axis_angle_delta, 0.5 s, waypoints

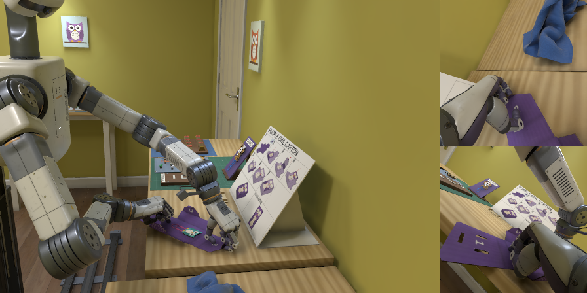R 419 6 9, 56 22 -80, 75 28 60, 0, tips 21 44 80, 17 50 125, 6 44 74, -10 40 66, -23 39 59. L 568 -152 -3, -5 7 -100, -68 73 9, 20, tips 17 -22 106, 17 -71 107, 6 -44 74, -10 -40 66, -22 -39 60. Base. Camera 389 -1114 593, 16 94 -28, 99 -16 3

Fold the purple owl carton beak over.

right position: -0.1 -0.2 -0.8; rotation: -0.56 0.82 -0.07 0.4; thumb: 0.0 0.0 0.0; index: 0.0 -0.1 -0.1; middle: 0.0 0.0 0.1; ring: 0.0 0.0 0.0; little: 0.0 0.0 0.0
left position: -0.6 0.7 -0.2; rotation: -0.26 0.42 -0.87 1.0; gripper: 1.9; thumb: -0.1 -0.1 0.1; index: 0.0 -0.1 0.1; middle: -0.1 0.0 0.0; ring: 0.0 0.0 0.0; little: 0.0 0.0 -0.1
base: 0.0 0.1 0.0
